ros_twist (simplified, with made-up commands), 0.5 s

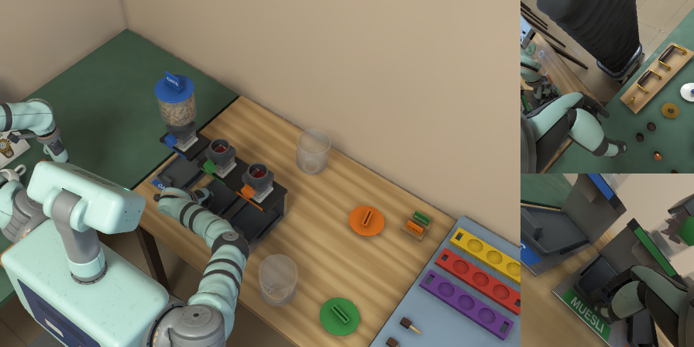R 498 143 34, 10 -2 -99, 99 -6 10, 9, tips 13 28 104, 18 49 105, 3 49 105. L 290 498 220, 7 54 -84, 4 84 54, 31, tips 13 -9 104, 12 -69 105, 5 -37 62. Base. Camera -165 -556 1478, 48 35 -80, 58 -81 -1

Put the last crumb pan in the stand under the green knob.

right_twist: {linear: {x: 0.000, y: 0.000, z: 0.000}, angular: {x: 0.00, y: 0.00, z: 0.00}}
right_gripper: {position: 0.020}
right_thumb: {thumb_x: 0.000, thumb_y: -0.012, thumb_z: 0.000}
right_index: {index_x: 0.000, index_y: 0.011, index_z: 0.000}
right_middle: {middle_x: 0.000, middle_y: 0.012, middle_z: 0.000}
left_twist: {linear: {x: 0.000, y: 0.000, z: 0.000}, angular: {x: 0.00, y: 0.00, z: 0.00}}
left_gripper: {position: 0.031}
left_thumb: {thumb_x: 0.000, thumb_y: 0.000, thumb_z: 0.000}
left_index: {index_x: 0.000, index_y: 0.000, index_z: 0.000}
left_middle: {middle_x: 0.000, middle_y: 0.000, middle_z: 0.000}
cmd_vel: {linear: {x: 0.000, y: 0.000}, angular: {z: 0.000}}
